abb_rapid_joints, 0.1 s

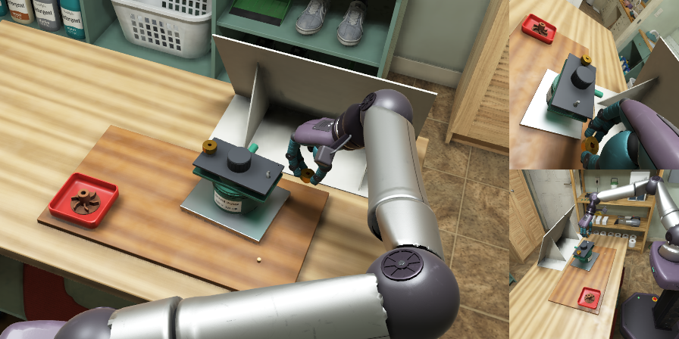R joints 75 70 77 84 -36 60 -63, 542 -187 1013, 0 -2 -100, 55 83 -1, 18, tips 15 29 124, 24 61 125, 6 63 125, -10 43 56, -22 42 51. Torso joints 743. Base. Camera -229 -196 1836, 67 9 -73, 20 -98 6
MoveAbsJ [74.7,69.5,77.4,84.0,-36.0,59.6,-63.0], vmax, fine, tool0;
g_MoveTo 17.8;
Set_thumb [15.4,29.4,124.1];
Set_index [24.1,61.3,124.9];
Set_middle [5.6,63.0,125.5];
Set_ring [-10.3,42.6,55.7];
Set_little [-22.0,41.6,50.8];
Set_torso [742.6];
Set_base [0.0,0.0,0.0];

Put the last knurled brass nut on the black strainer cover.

MoveAbsJ [64.0,72.7,83.4,67.6,-34.8,90.2,-89.7], vmax, fine, tool0;
g_MoveTo 3.0;
Set_thumb [16.2,44.3,119.8];
Set_index [22.7,55.1,123.2];
Set_middle [5.8,54.8,122.2];
Set_ring [-10.6,42.4,56.0];
Set_little [-21.3,40.8,51.5];
Set_base [-0.1,0.0,0.0];
